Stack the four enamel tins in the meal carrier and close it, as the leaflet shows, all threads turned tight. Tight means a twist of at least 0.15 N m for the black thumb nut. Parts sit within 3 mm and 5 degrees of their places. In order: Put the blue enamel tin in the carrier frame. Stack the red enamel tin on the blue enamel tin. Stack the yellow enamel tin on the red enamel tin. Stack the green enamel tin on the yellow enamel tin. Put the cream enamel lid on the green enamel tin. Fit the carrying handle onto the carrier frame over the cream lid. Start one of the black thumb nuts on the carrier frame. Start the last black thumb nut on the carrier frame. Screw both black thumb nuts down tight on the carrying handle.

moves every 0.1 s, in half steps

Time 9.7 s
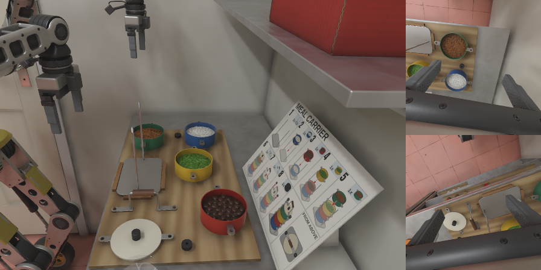C531 R418583411500600500505500600110e389539346 L444564509500600500505500600110e381506473

hold
hold
L504500503499498498500
L507500505496494497500
L513498509496490495500e514510502
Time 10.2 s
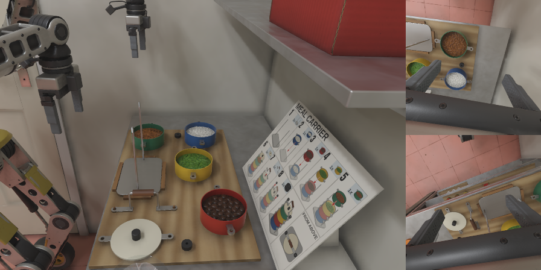C531 R418583411500600500505500600110e389540346 L445563510501600499502501600110e381506474

L519498516495486494500e520516499
L524498517494484492500e523518502
L528496522493480490500e525520506
L500500500500500500500
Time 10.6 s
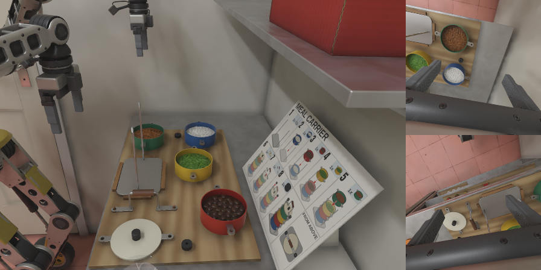C531 R419583411500600500505500600110e389539346 L447563511504600496496504600110e384509474

L500498500
hold
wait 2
R502494495500508500500 L521512497500506500500
R506486488500516500500 L541526493503514501500
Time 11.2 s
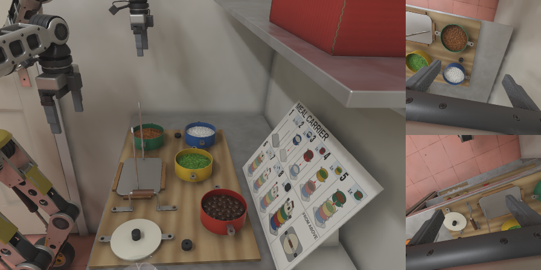C531 R418582410500600500507500600110e389539345 L449564511504600497497504600110e385509475

R508482485500522500500 L556538491503518501500
R510480484500526500500 L561540488503520501500
R507480483500528500500 L564540489501522502500
R509480482500528500500 L565540489502522504500
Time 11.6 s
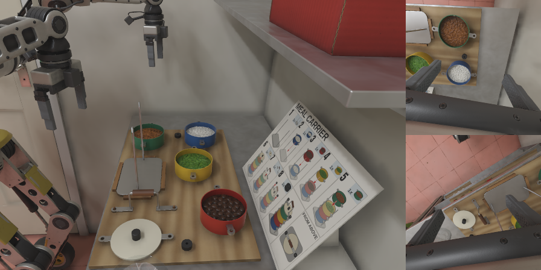C531 R420578407500600500525500597110e387538344 L461572509502600498512502599110e395517480

R509480482500526500500 L565542489503522501500e551558527
R509480482498526501500 L564540489503522501500e549566528
R506482486500522500500 L555534489503518501500e542560533
R506486490499518498500 L541526493501514502500e530552534
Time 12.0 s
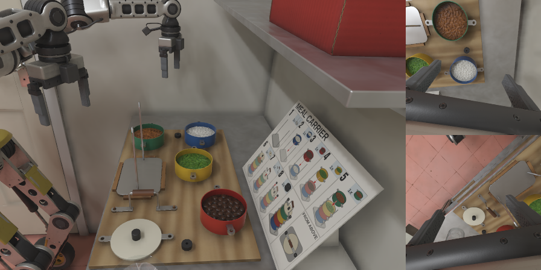C531 R422574403500600500543500590110e386536343 L475580507500600500527500596110e405530487

R504492494 L522514496
hold
R498500501500500500500
hold
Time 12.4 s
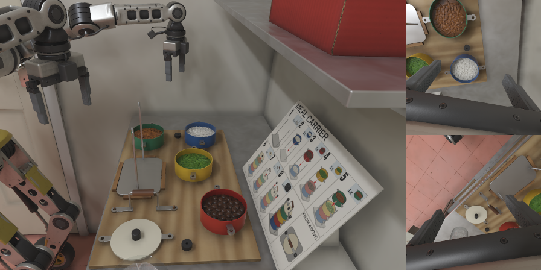C531 R423573402500600500547500588110e385536343 L477582506500600500530500595110e408534490

R500500500
L501500502
L502500504499500498500
L503500505
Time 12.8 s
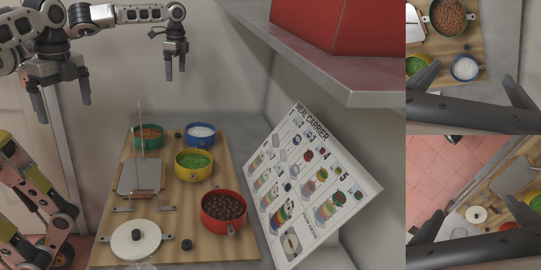C531 R423573402500600500547500588110e385536343 L478582507500600499530500595110e408534490

L503500507499500498500e502506499
L505500511498500496500e505512497
L508500512500500496500e504512500
L510498511500500496500e504512503
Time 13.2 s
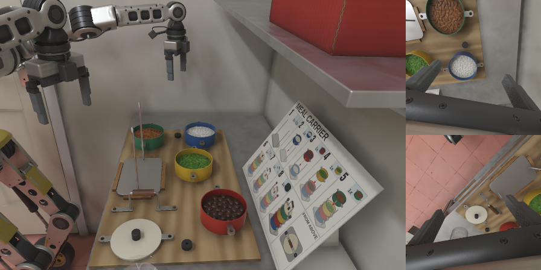C531 R423573402500600500547500588110e385536343 L479582509503600499530500595110e408536490

L511496513499502494500e507514501
L511496514499504494500e506516504
L515496513498506492500e507518505
L516496510500506491500e507520501
